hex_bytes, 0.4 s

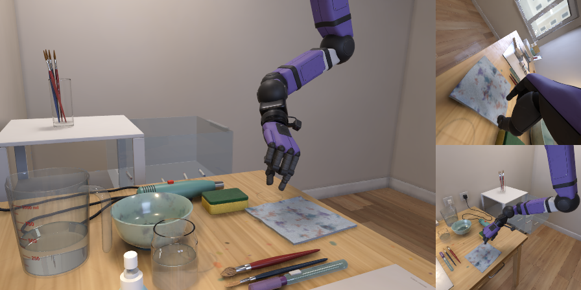R 138 262 737, -27 94 -19, 34 -10 -94, 18, tips 14 22 122, 15 73 123, 6 36 87, -9 31 78, -18 32 70. Camera 327, 0 23 97, 100 -2 0

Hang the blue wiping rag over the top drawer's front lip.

92487A87F8747D55D5CE2800800800800800800800800800800800800800800800
